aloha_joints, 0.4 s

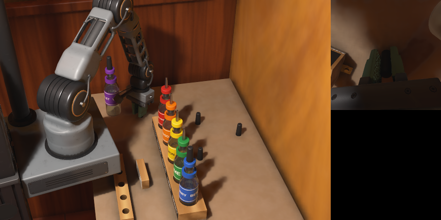R joints -40 52 109 2 25 9, 360 256 27, -9 -5 -99, -49 87 -1, 19. Torso joints 554. Base. Camera -74 -1098 1178, 29 72 -63, 93 -37 0
[-0.699, 0.916, 1.895, 0.032, 0.431, 0.153, 0.20, 0.554, 0.000, 0.000, 0.000]

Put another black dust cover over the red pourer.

[-0.685, 0.812, 1.943, 0.028, 0.488, 0.152, 0.16, 0.554, 0.000, 0.000, 0.000]
